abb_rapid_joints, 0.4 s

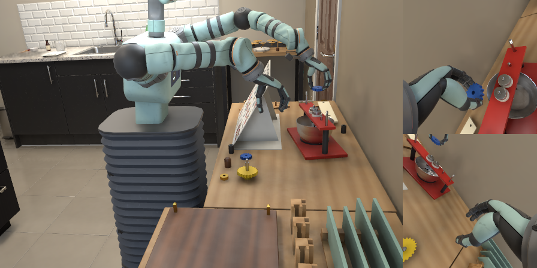R joints 34 104 -23 119 106 -61 43, 450 -369 252, 0 0 -100, 98 20 0, 46, tips 12 10 105, 20 68 106, 5 69 105. L joints 111 31 -103 67 105 -51 58, 639 -2 213, 0 1 -100, -94 35 0, 30, tips 13 -16 104, 20 -58 105, 5 -59 105. Torso joints 263. Base. Camera 414 -1453 605, -15 92 -36, 99 13 -7
T_ROB_R: MoveAbsJ [34.4,104.4,-23.3,118.9,105.8,-61.5,43.2], vmax, fine, tool0;
T_ROB_R: g_MoveTo 46.1;
T_ROB_R: Set_thumb [12.3,9.9,104.5];
T_ROB_R: Set_index [20.2,68.5,105.6];
T_ROB_R: Set_middle [5.5,68.6,105.1];
T_ROB_L: MoveAbsJ [110.6,30.7,-103.2,66.7,105.0,-51.1,57.9], vmax, fine, tool0;
T_ROB_L: g_MoveTo 29.9;
T_ROB_L: Set_thumb [13.1,-16.3,104.4];
T_ROB_L: Set_index [20.3,-58.2,105.2];
T_ROB_L: Set_middle [5.4,-59.3,105.1];
Set_torso [262.8];
Set_base [0.0,0.0,0.0];

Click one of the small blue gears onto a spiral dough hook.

T_ROB_R: MoveAbsJ [34.6,104.3,-23.3,119.0,105.8,-61.8,43.5], vmax, fine, tool0;
T_ROB_R: g_MoveTo 46.5;
T_ROB_R: Set_thumb [12.4,9.6,104.5];
T_ROB_R: Set_index [20.2,68.7,105.6];
T_ROB_R: Set_middle [5.4,67.9,105.1];
T_ROB_L: MoveAbsJ [113.2,19.5,-106.4,59.6,105.7,-53.7,69.7], vmax, fine, tool0;
T_ROB_L: g_MoveTo 15.3;
T_ROB_L: Set_thumb [14.3,-34.4,99.7];
T_ROB_L: Set_index [19.1,-49.1,103.1];
T_ROB_L: Set_middle [4.8,-49.7,102.0];
Set_base [-0.1,0.0,0.0];
